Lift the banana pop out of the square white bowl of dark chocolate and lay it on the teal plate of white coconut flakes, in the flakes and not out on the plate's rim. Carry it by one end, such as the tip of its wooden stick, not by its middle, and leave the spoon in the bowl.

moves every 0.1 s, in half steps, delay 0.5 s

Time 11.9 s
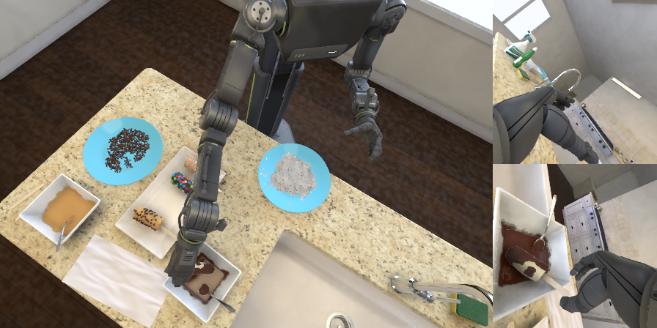C566 R472692259456590495502495400035t513515605i520563606m505563605r491534555l482533550e495660358 L599660342424487436435509576081t513510603i518411604m503411605r489410602l476412586e638704451

Rt500505500i500494500m500495500
Rt500505500i500494500m500495500
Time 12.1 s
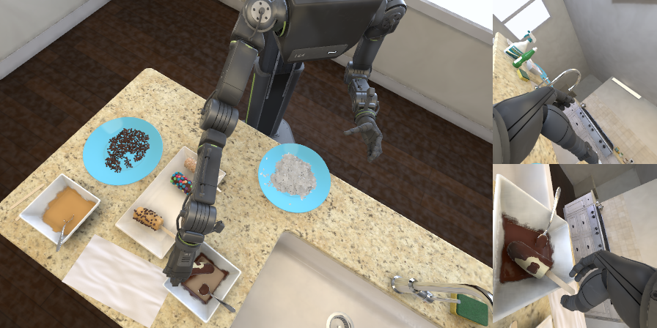C566 R470695258456590495502495400030t513518605i520560606m505560605r491534555l482533550e496660358 L599660342424487436435509576081t513510603i518411604m503411605r489410602l476412586e638704451

Rt499505500i500494500m500495500
Rt499505500i500494500m500495500
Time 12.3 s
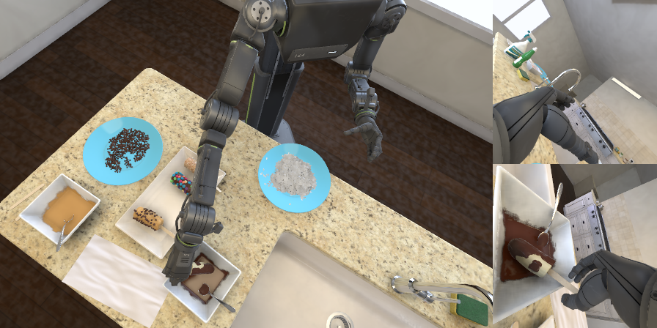C566 R470696258456590495502495400023t513520605i520555606m505556605r491534555l482533550e496659358 L599660342424487436435509576081t513510603i518411604m503411605r489410602l476412586e638704451

Rt500505500i500493500m500495500
Rt500505500i500494500m500495500
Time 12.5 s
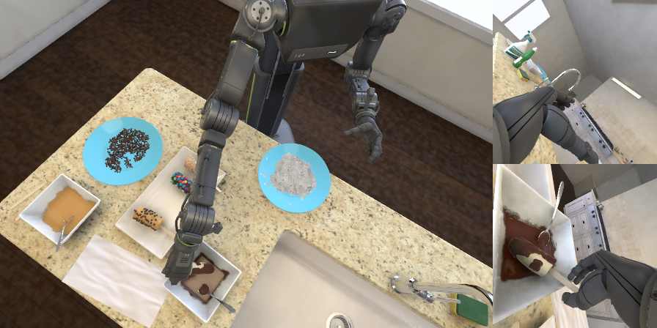C566 R470697258456590495502495400019t513522605i520553606m505554605r491534555l482533550e496660358 L599660342424487436435509576081t513510603i518411604m503411605r489410602l476412586e638704451

Rt500506500m500494500
Rt500506500m500495500
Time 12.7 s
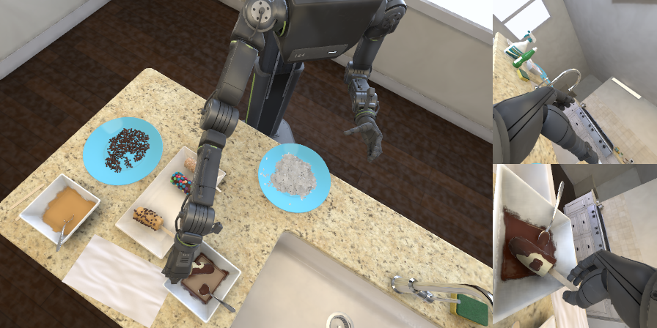C566 R470697258456590495502495400012t513525605i520549606m505551605r491534555l482533550e496660358 L599660342424487436435509576081t513510603i518411604m503411605r489410602l476412586e638704451

Rt501507497i499495498m500497498
Rt502520491i496488495m499492495r500500498l500500498
